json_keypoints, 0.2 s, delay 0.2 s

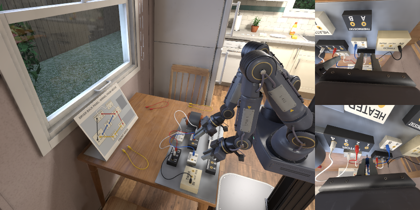R 468 94 103, 59 25 -77, -40 92 0, 10. L 398 238 121, 60 -8 -79, 12 99 0, 22. Base. Camera 414 902 837, 28 -78 -56, -94 -35 2
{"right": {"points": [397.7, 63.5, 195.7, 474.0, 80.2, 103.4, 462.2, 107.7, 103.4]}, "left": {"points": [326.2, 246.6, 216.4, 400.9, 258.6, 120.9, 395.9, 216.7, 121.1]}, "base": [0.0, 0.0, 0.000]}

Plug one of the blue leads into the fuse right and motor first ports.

{"right": {"points": [397.0, 63.6, 172.9, 471.5, 84.7, 80.7, 463.7, 103.2, 80.7]}, "left": {"points": [342.1, 295.6, 239.1, 414.3, 315.6, 142.9, 413.9, 273.4, 143.1]}, "base": [0.0, -0.1, 0.000]}
